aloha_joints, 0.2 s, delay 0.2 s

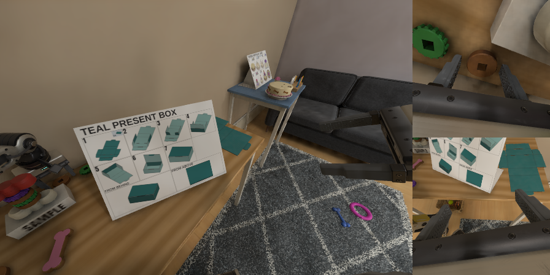R joints -20 48 71 144 -66 92 -21, 267 -290 301, 59 58 -56, 75 -64 13, 110. L joints 56 51 -54 59 -120 80 -130, 535 472 19, 12 12 -99, -73 69 0, 66. Torso joints 380. Base. Camera 123 -17 483, 75 -16 -64, -20 -98 0
[0.975, 0.883, -0.943, 1.037, -2.086, 1.397, -2.263, 0.60, -0.354, 0.833, 1.246, 2.510, -1.145, 1.604, -0.363, 1.00, 0.380, 0.000, 0.000, 0.000]

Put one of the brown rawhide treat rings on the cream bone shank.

[0.970, 0.881, -0.944, 1.037, -2.087, 1.391, -2.261, 0.60, -0.354, 0.833, 1.246, 2.510, -1.145, 1.604, -0.363, 1.00, 0.380, 0.000, 0.000, 0.000]
